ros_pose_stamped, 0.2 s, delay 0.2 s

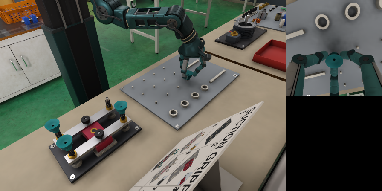R 477 169 898, 0 0 -100, -79 -62 0, 33, tips 0 -25 152, 21 12 152, -22 12 152. Base. Camera 791 -424 1350, -53 53 -66, 74 67 -6
pose: {position: {x: 0.4766, y: 0.1691, z: 0.8982}, orientation: {x: -0.899, y: 0.438, z: 0.001, w: 0.001}}
gripper: {position: 0.0327}
thumb: {thumb_x: 0.0000, thumb_y: -0.0249, thumb_z: 0.1518}
index: {index_x: 0.0210, index_y: 0.0121, index_z: 0.1522}
middle: {middle_x: -0.0216, middle_y: 0.0125, middle_z: 0.1518}
base: {forward: 0.0000, left: 0.0000, turn_left: 0.000}

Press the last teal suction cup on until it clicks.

pose: {position: {x: 0.4583, y: 0.1052, z: 0.9309}, orientation: {x: -0.892, y: 0.451, z: 0.001, w: -0.001}}
gripper: {position: 0.0178}
thumb: {thumb_x: 0.0000, thumb_y: -0.0226, thumb_z: 0.1510}
index: {index_x: 0.0172, index_y: 0.0100, index_z: 0.1508}
middle: {middle_x: -0.0179, middle_y: 0.0104, middle_z: 0.1505}
base: {forward: -0.0001, left: 0.0000, turn_left: 0.000}
